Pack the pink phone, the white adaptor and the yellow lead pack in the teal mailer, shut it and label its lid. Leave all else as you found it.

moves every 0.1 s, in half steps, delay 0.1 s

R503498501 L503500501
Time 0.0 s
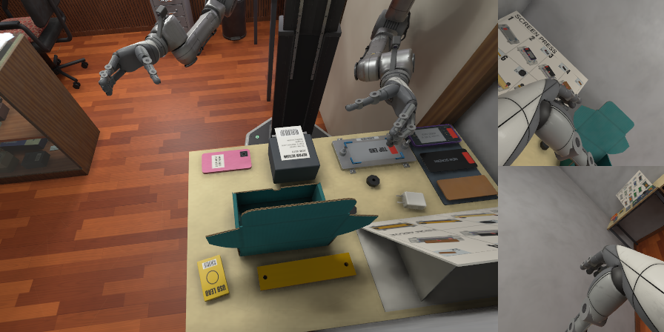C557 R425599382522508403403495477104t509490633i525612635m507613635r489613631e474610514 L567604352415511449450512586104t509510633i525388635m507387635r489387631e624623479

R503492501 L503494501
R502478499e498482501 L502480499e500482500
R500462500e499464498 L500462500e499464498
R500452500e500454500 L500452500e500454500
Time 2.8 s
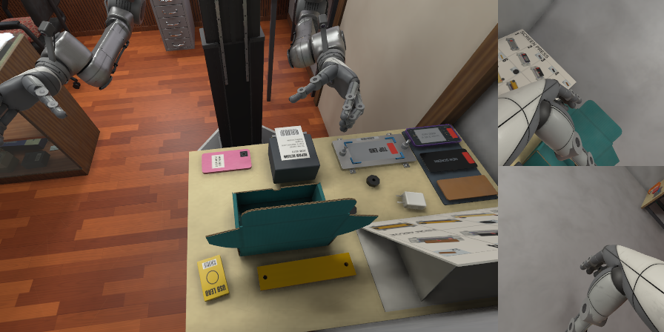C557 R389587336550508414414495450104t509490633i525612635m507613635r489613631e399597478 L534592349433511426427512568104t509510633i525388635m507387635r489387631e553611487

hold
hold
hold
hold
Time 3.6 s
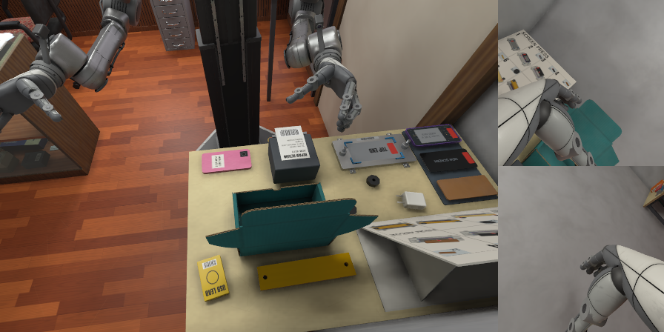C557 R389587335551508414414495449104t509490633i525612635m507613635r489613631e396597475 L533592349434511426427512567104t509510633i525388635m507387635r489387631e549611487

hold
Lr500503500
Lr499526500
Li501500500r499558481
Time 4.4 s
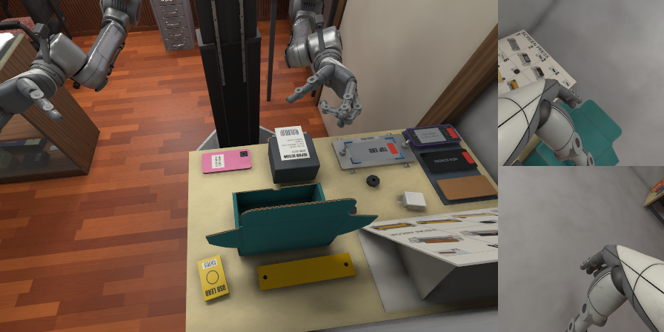C557 R389587335551508414414495449104t509490633i525612635m507613635r489613631e396597475 L533592349434511426427512567104t509510633i526388635m507387635r488456581e549611487

Lr501500493
hold
Rr500498500
Rr499474500
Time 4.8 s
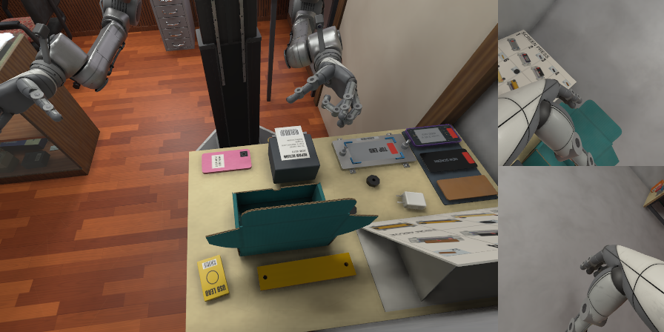C557 R389587335551508414414495449104t509490633i525612635m507613635r489613631e396597475 L533592349434511426427512567104t509510633i526388635m507387635r490456571e549611487

Ri501500500r499442481
Rr500438454
Rr501463446
Rr502488465
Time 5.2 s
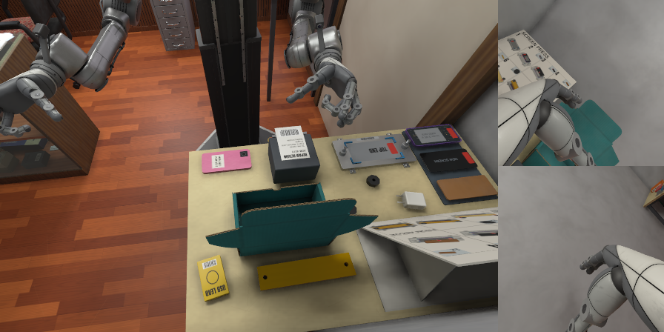C557 R389587335551508414414495449104t509490633i526612635m507613635r488547598e396597475 L533592349434511426427512567104t509510633i526388635m507387635r490456571e549611487

hold
Rr501499493
R509502501501498504500t501504501i500498501m500498500 L503498495503500497500t501496501i500503501m500502500
R539516504509494514500t501507501i500494501m500494500 L511492474513498489500t501493501i500506501m500506500
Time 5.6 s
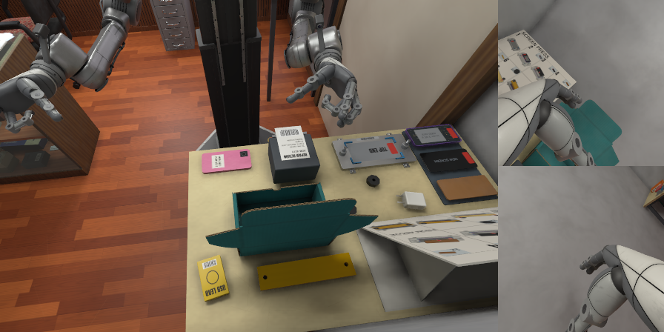C557 R389587335551508414414495449104t509490633i526612635m507613635r490543573e396597475 L533592349434511426427512567104t509510633i526388635m507388635r490456571e549611487

R572528509514490525500t502510500i500491500m500491500 L519486452524496482500t502490500i500509500m500509500
R591536509518488530500t502509500i500492499m500490500 L526482442531496478500t502490500i500510500m500510500
R593538508518484532500t501503500m500495500e453476498 L527484439533498477500t502490500i500509499m500510500
R589540510518482532500t500503500i500500499m500495500e439474488 L529486438533502477500t502490500i500510500m500510500
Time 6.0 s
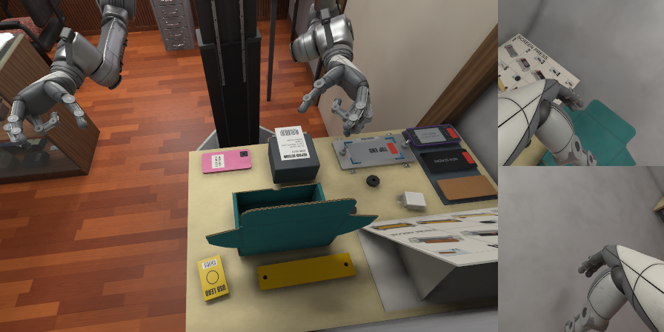C557 R403594336553526419419486442084t511502634i526601636m506602635r490543571e393595477 L537590339438532428427510567083t511498634i526399636m506398635r490456571e562613474

R583542511518482530500t500501500i500499500m501500500e436476478 L529490438533504479500t502490500i500510500m500511500
R581542512518482530500t500508501i500496501m500497500r500500499e437480467 L532494442533506479500t502489500i500510500m500511500
R579542513518480530500t500501500i500498500m500499500r499500500e440484456 L538498446533510479500t499500500i500501500m500501500
R578544515516478531500t500506500i500497500m500496500r500500499e443488447 L543506451534514481500t500489499i499506500m500505499r500500499
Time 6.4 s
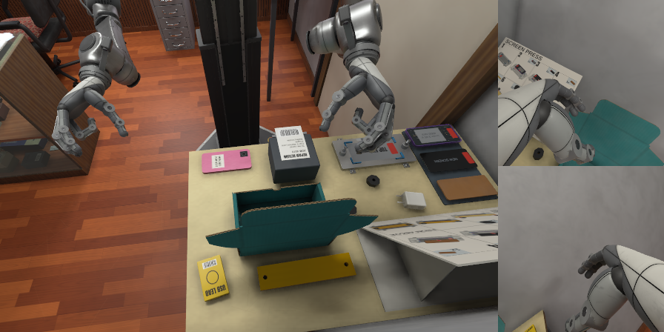C557 R421604339554547431431478431077t511506634i526598636m507600635r490543571e382591473 L543590327442556440430505572057t513485634i526412635m506412635r490456571e582610448

R579544517515478529500t500512499i500494500m500493499r500500497e450494440 L549512455534516483500t500501500i500502500m500502500r500501500
R577542518515478529500t500497500i500501500m500501500r500500501 L557522461533518483500t500497500i500505500m500505500
R577540520518478530500m500503500 L565530467529522485500t500493500i500504500m500504500
R576540522518478530500 L572542475526526488500t502477496i499511499m500510498r500500497
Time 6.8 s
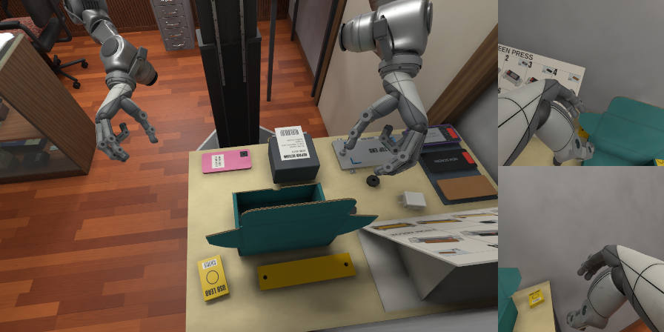C557 R437614342551565445447473419071t512509634i526596636m507597635r489543570e373591462 L554595318444574463440495580052t513483634i525415636m506415635r490457571e600598430

R576538522515478529500e494518428 L579550484524528488500t500499500i500502500m500501500r500499500
R577538524515478529500e504524427 L586556494520530490500t499508501i501497500r500500501
R575536525517478528500e515530428 L590562501517530493500i501494500
R573534525517478528500e526534431 L590566505511530494500
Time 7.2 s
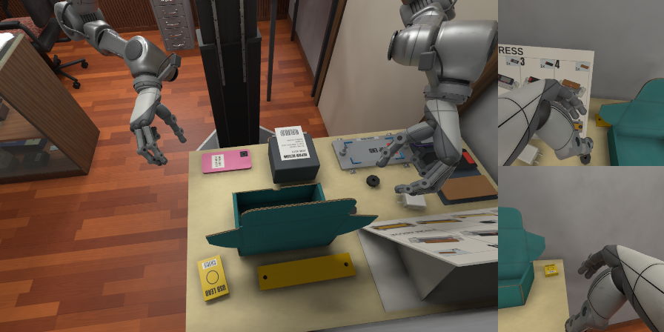C557 R452623347543581460465474410079t511503634i526599635m507599635r489543572e372595448 L570606316445583487457486589045t514479634i526418635m506417635r490457571e615584427

R573530525517478528500e535536432 L587568510506532494500
R573530525517478528500e544536434 L587568517503532495500
R569528525517478528500e551534436 L586568519498532494500
R564526522517478526500e554532437 L584568522494532495500
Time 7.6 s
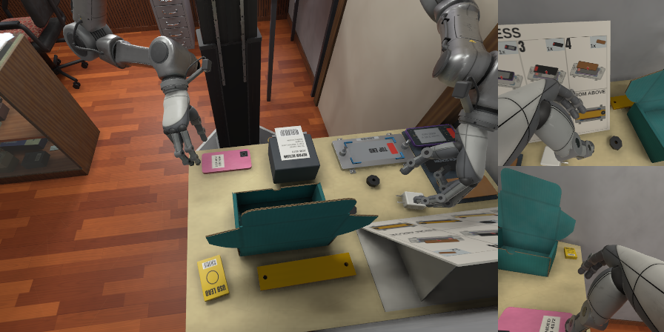C557 R467630352530592476484480403079t511503634i526599635m507599635r489543572e380602435 L589620318447585503478483596049t513482634i526416635m506417635r490457571e623575429

R557524520517478526500e554530437 L578566522490534495500
R547522517517478528500 L567558521484534495500
R538524513517478526500 L550550518479532494500
R526530509515482522500 L526546515480526496500
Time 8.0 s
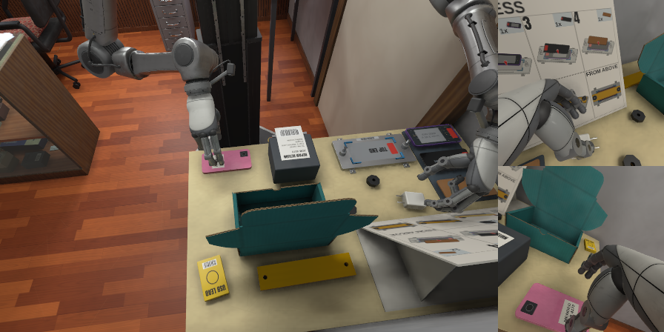C557 R478636357513599490503490401079t511503634i526599635m507599635r489543572e390608423 L604634322451587508501492600049t513482634i526416635m506417635r490457571e626571430

R512534505512486517500 L507540508482518497500
R503522501507492510500 L497522505489510497500
hold
R498498501
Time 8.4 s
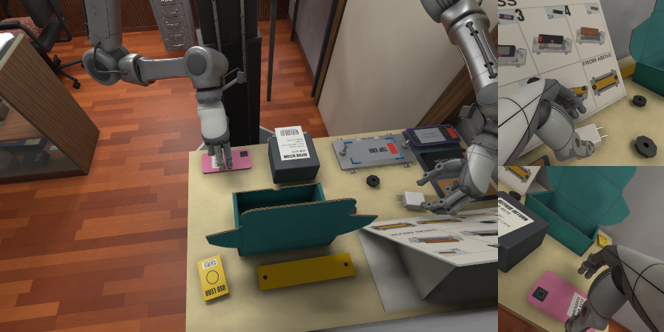C557 R480642358503600499512498401079t511503634i526599635m507599635r489543572e395610417 L607641323453588504512502599049t513482634i526416635m506417635r490457571e624575430

hold
hold
hold
L496496501
R496498501
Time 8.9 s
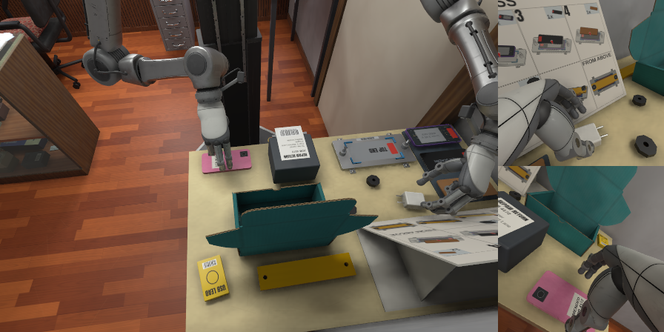C557 R480641358503600499512498401079t511503634i526599635m507599635r489543572e396610416 L607641323453588504512502599049t513482634i526416635m506417635r490457571e624575430

L497496503
hold
hold
R499502503
R499518503
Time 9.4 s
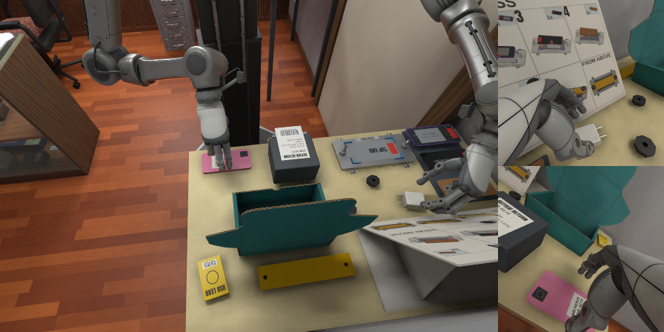C557 R480641358503600499512498401079t511503634i526599635m507599635r489543572e395610416 L607641324453588504512502599049t513482634i526416635m506417635r490457571e624575430

R499536503499498498500e492496502
R499540503e490496501
R499536503e494498502
R499532503
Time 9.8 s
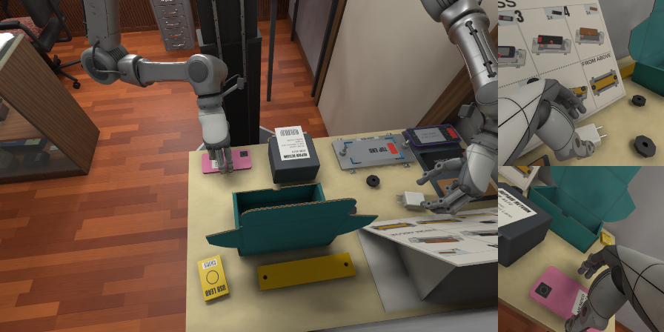C557 R480647358503600498512498401079t511503634i526599635m507599635r489543572e394609417 L607641324453588504512502599049t513482634i526416635m506417635r490457571e624575430

R499528503
R499516503
hold
R499510503
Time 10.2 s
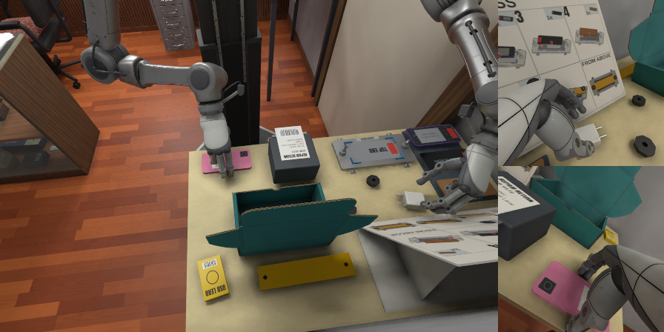C557 R481652358504600499513499401080t511503634i526599635m507599635r489543572e394609418 L606641324453588504512502599049t513482634i526416635m506417635r490457571e624575430

Rt500501500
Ri500499500m500498501
Rt501504500i500495500m500495501
Rt501508500i500492500m500491501
Rt502512500i500490500m500488500
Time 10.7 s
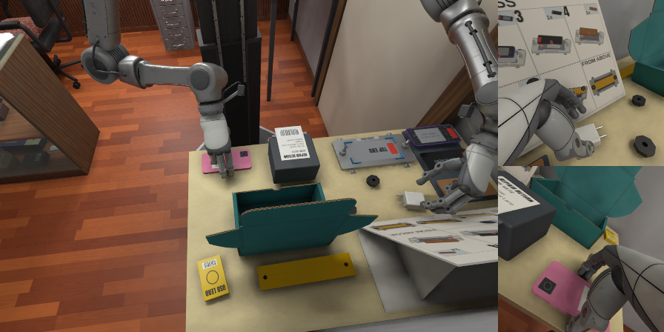C557 R481652357504600499513498401079t511502634i526595635m507598635r489543572e394610418 L606641324453588504512502599049t513482634i526416635m506417635r490457571e624575430

Rt502513500i500495500
Ri500501500m500495500
Rt501507501i500502500m500496501
Rt500505501i500498500m500499501
Rt501512501i500493500m500495500r500501497
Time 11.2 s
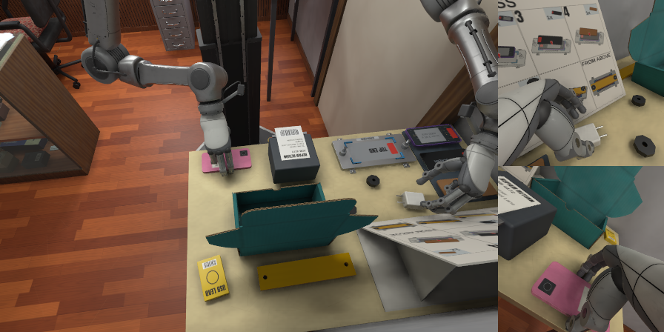C557 R481652358504600499513498401069t511505634i526591636m507590635r489543572e394610418 L606641324453588504512502599049t513482634i526416635m506417635r490457571e624575430

Rt501520499i499490499m500493499r500500497
Rt501522499m500492499r500500497
Rt501521499r500500497
Rt501521499m500493499r500500497
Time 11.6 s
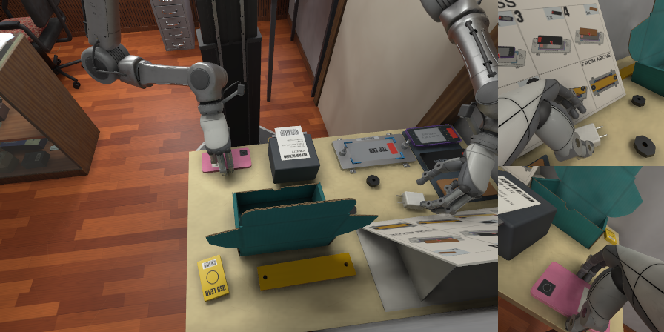C557 R481652358504600499513499401066t511505634i525587635m507588635r489543568e394610418 L606641324453588504512502599049t513482634i526416635m506417635r490457571e624575430

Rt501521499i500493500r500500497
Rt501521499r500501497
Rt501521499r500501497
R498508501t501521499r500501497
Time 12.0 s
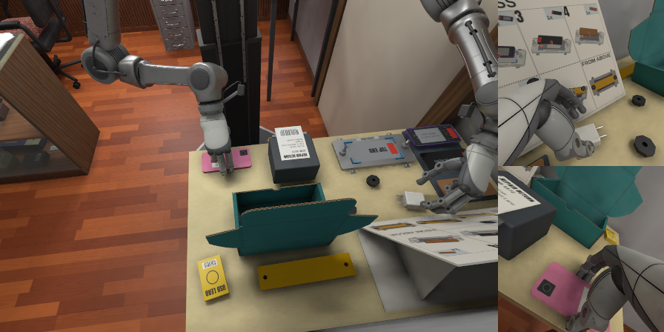C557 R481652358504600499513499401066t511505634i526587636m507587635r489544564e394610418 L606641324453588504512502599049t513482634i526416635m506417635r490457571e624575430

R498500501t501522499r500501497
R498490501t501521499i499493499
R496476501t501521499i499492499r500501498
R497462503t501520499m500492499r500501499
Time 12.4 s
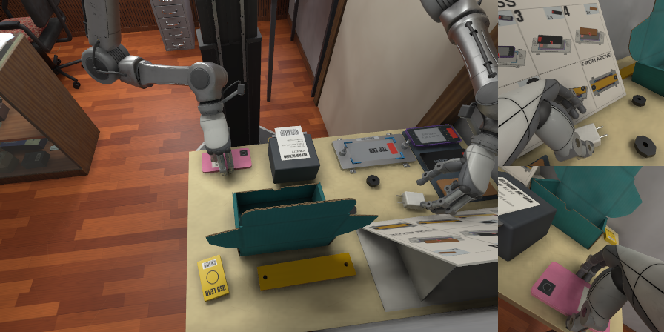C557 R481651358504600499513499401065t511507634i526588636m507588635r489545561e394610418 L606641323453588504512502599049t513482634i526416635m506417635r490457571e624575430

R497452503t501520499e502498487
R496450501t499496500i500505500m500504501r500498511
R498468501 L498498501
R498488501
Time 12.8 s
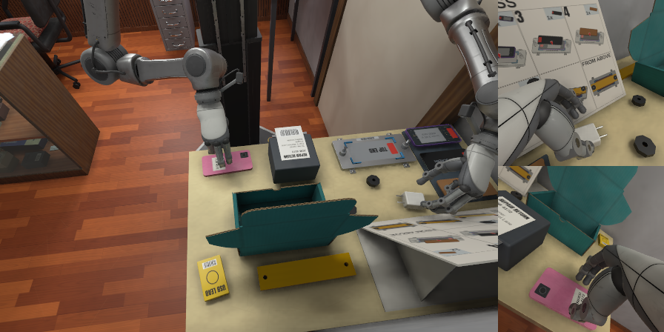C557 R480641358504600498513498401047t514520634i525584635m507584635r489544566e394609416 L607641324453588504512502599049t513482634i526416635m506417635r490457571e624575430

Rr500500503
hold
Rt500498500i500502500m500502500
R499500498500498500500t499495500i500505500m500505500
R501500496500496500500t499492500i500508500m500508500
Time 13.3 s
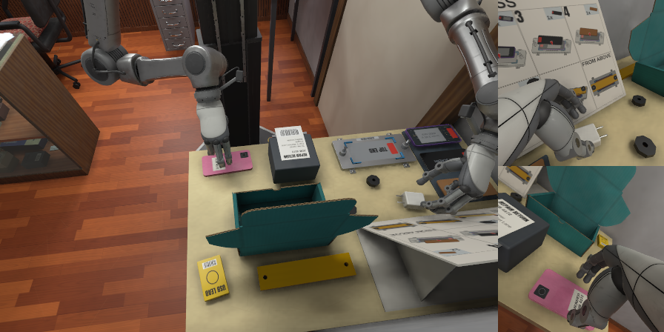C557 R480641358504600499513498401058t513514634i525588635m507588635r489544572e395610416 L607641323453588504512502599049t513482634i526416635m506417635r490457571e624575430

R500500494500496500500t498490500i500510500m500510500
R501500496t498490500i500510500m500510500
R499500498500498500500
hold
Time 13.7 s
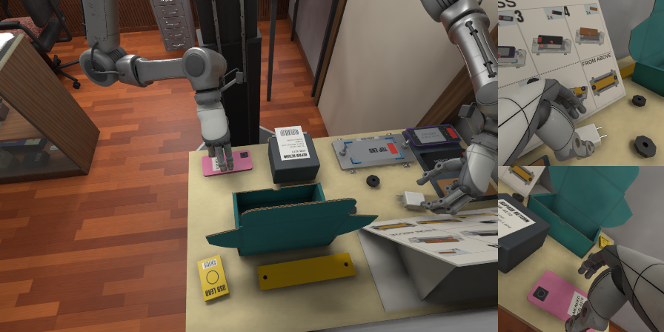C557 R481641357504600499515498401082t511502634i525600635m507600635r489544572e395609415 L607641323453588504512502599049t513482634i526416635m506417635r490457571e624575430

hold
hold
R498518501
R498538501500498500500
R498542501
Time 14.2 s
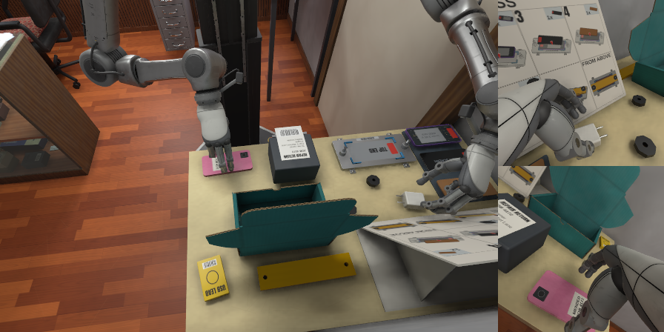C557 R481642356504600499515498401085t510500634i525602635m507601635r489544572e394609415 L607641323453588504512502599049t513482634i526416635m506417635r490457571e624575430

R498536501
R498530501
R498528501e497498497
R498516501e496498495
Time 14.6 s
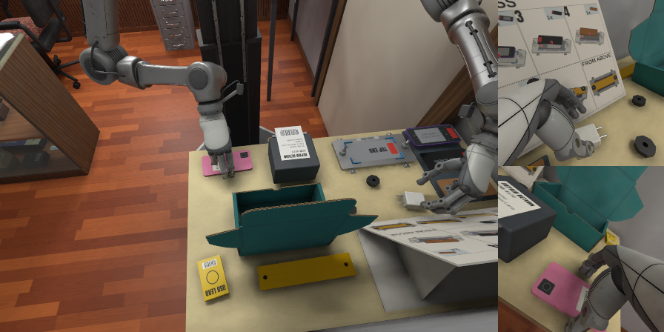C557 R481651356503600499516498401085t510500634i525602635m507602635r489544572e394609416 L607641323453588504512502599049t513482634i526416635m506417635r490457571e624575430

hold
hold
Rt501503500i500495500m500496500
R499510503t501507500i500491500m500493500
Rt502510500i500489500m500489500
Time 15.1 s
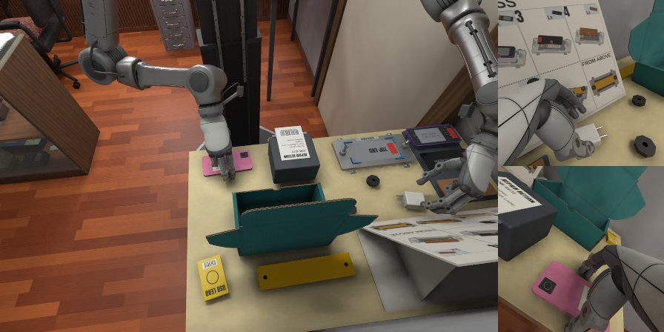C557 R481652356504600499516498401086t510499634i525601635m507601635r489544572e393609416 L607641324453588504512502599049t513482634i526416635m506417635r490457571e624575430

Rt502514501i500494501m500487501
Rt502514501i500494501m500489501
Rt502514501i500499500m500495501
Ri500501499m500495500
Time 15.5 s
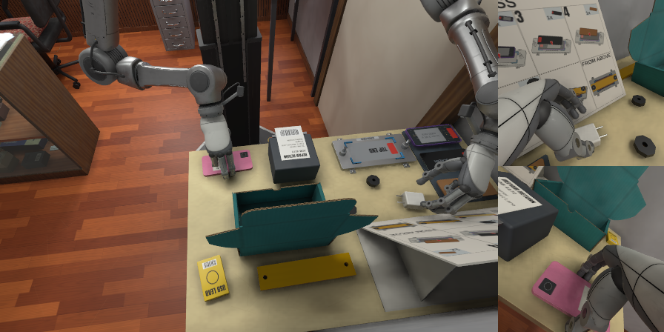C557 R481652356503600499516498401073t511503634i525591636m507593635r489544572e394609415 L607641324453588504512502599049t513482634i526416635m506417635r490457571e624575430

hold
R496510501499500498500i500501500
Rt500504500i500498500m500499500
Rt500511500i500494500m500496500r500500498
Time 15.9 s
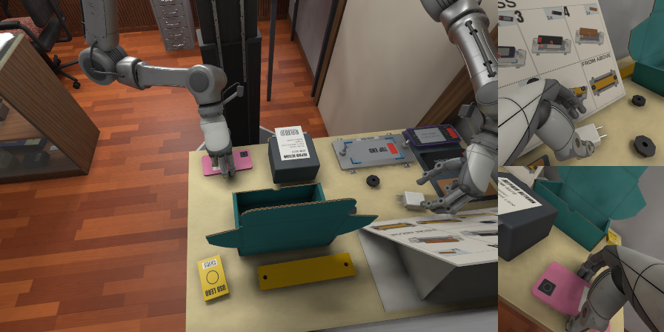C557 R481652356504600499517499401070t511504634i525591635m507591635r489544572e394609415 L607641324453588504512502599049t513482634i526416635m506417635r490457571e624575430

Rt501518500i500491500m500493500r500500497
Rt501521500i500491500m500492500r500500497
Rt501521499m500492499r500500497
Rt501521499i499492499r500500497
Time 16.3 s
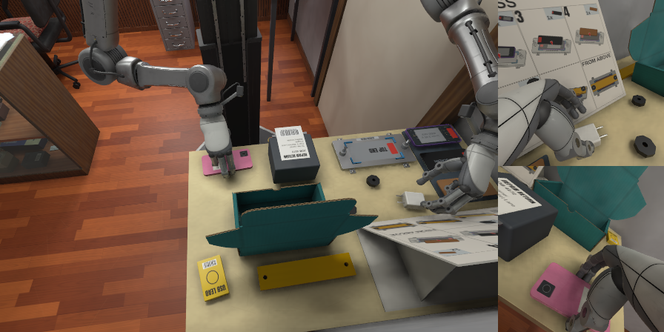C557 R481652356504600500517499401066t511505634i526587635m507588635r489544569e393609415 L607641324453588504512502599049t513482634i526416635m506417635r490457571e624575430

Rt501521499r500500497
Rt501522499r500500497
Rt501522499r500501497
Rt501522499r500501497
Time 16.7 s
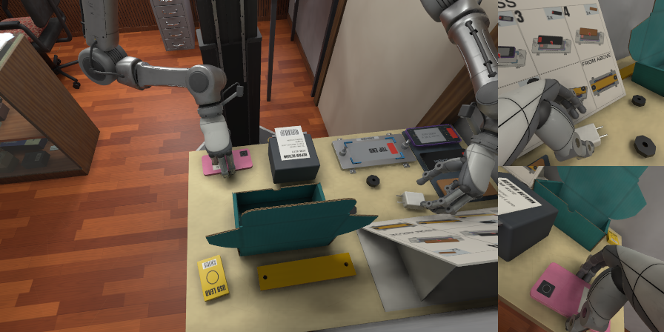C557 R481652356504600500517499401065t511505634i526586635m507587634r489544565e393609415 L607641324453588504512502599049t513482634i526416635m506417635r490457571e624575430

Rt501522499r500501497
R496504501t501522499
R496496501t501522499r500501498
R496482501t501521499
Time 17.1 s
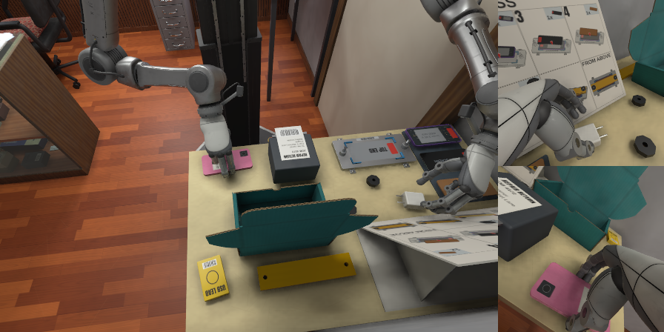C557 R481652356504600500517499401065t511506634i526587635m507587634r489545561e393609415 L607641323453588504512502599049t513482634i526416635m506417635r490457571e624575430

R496468501t501521499i499491499m499493499r500501499
R497456503t501520499m499492499
R497448503t501520499r500501500
R499456503t501520499
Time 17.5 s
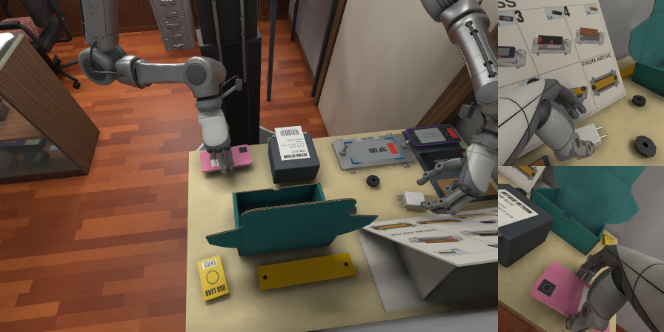C557 R481645356504600499516498401065t511507634i526587635m507588635r489546560e393609416 L607641323453588504512502599049t513482634i526416635m506417635r490457571e624575430

R498476501t501520499
Rt501520499
Rt501520499
Rt501520499
R507484489t501520499e510500478
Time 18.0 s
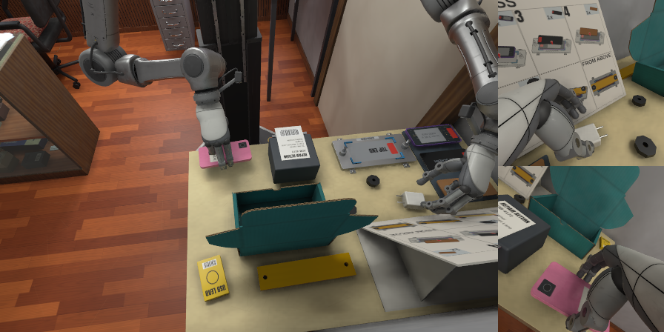C557 R481641356504600499516498401065t511507634i525587635m507588635r489547560e394609415 L607641323453588504512502599049t513482634i526416635m506417635r490457571e624575430

R523462466499502498500t501520499e531504452
R539446444499504496500t501520499e553508435
R552444433497504497500t500520499e568506428
R565448433493502498500t500520499e580504429
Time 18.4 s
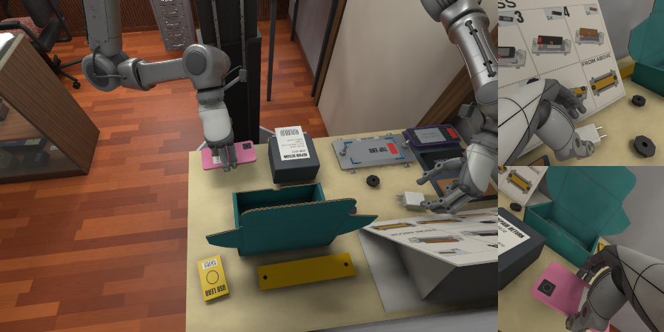C557 R485635350505600498515498401065t511507634i525587635m507588635r489547560e400610407 L606641324453588504512502599049t513482634i526416635m506417635r490457571e624575430

R576456441489502499500t500520499e588500433
R578468440490502501500t500520499e586496435
R572480429494502502500t500520499e578486436
R561492416498502501500t500520499e569480434
